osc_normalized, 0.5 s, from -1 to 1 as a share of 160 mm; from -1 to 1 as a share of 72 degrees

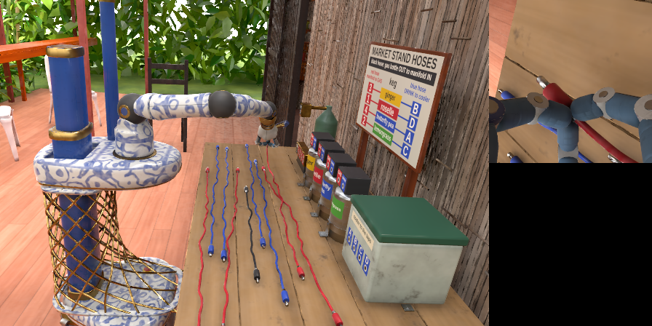R 602 310 75, 14 61 -78, -17 -76 -62, 4, tips 0 -8 128, 11 3 133, -10 3 133. Base. Camera 383 -1339 606, 7 93 -36, 100 -4 7

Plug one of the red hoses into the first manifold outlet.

[0.065, -0.127, 0.114, 0.002, 0.009, -0.429, 1.00, 0.000, 0.016, -0.001, -0.005, -0.007, 0.001, 0.009, -0.002, -0.004, 0.000, 0.000, 0.000]
